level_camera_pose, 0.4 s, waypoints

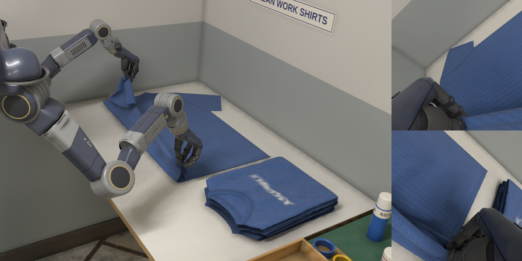R 10 823 1312, -17 98 -11, 83 20 52, 0, tips 14 39 124, 22 51 126, 2 50 125, -12 47 122, -28 49 109. L -218 731 1765, 0 100 0, -85 -1 -53, 0, tips 14 -41 125, 22 -50 126, 5 -51 125, -12 -47 122, -28 -49 110. Base. Camera 1692, 3 47 88, 100 -7 0
R503706578483598489583520552000t500500500i500500500m500500500r500500500l500500500 L446683691500600500415499447000t500500500i500500500m500500500r500500500l500500500 B500500500

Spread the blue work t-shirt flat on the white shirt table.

R505707579480597487582524552000t506537479i497476489m502491495 L453688696500600500415500447000t506460477i496524488m500512494 B499500500
